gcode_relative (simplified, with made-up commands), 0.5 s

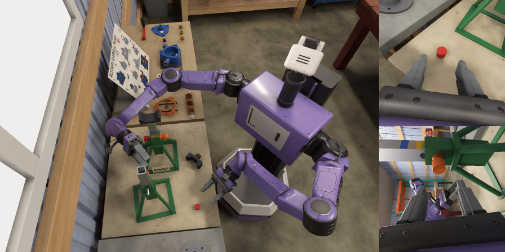R 600 -234 182, 0 99 -14, 24 -13 -96, 54. L 475 16 59, 81 -9 -57, -10 -99 0, 54. Base. Camera 743 238 1114, -35 -43 -83, -75 66 -3

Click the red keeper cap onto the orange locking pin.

T2 G91 G1 X33.5 Y-3.6 Z-22.7 A0.6 B-0.1 C-0.4 S53.7
